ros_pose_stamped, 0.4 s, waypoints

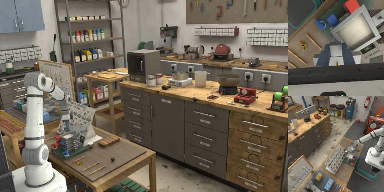R 403 255 207, -2 0 -100, 55 84 -1, 26. Base. Camera -426 -1359 954, 68 68 -29, 70 -72 -5
pose: {position: {x: 0.4031, y: 0.2551, z: 0.2072}, orientation: {x: -0.285, y: -0.958, z: 0.001, w: 0.008}}
gripper: {position: 0.0256}
base: {forward: 0.0000, left: 0.0000, turn_left: 0.000}

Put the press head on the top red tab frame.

pose: {position: {x: 0.3679, y: 0.3004, z: 0.2060}, orientation: {x: -0.047, y: -0.999, z: 0.001, w: 0.003}}
gripper: {position: 0.0004}
base: {forward: 0.0001, left: 0.0000, turn_left: 0.000}
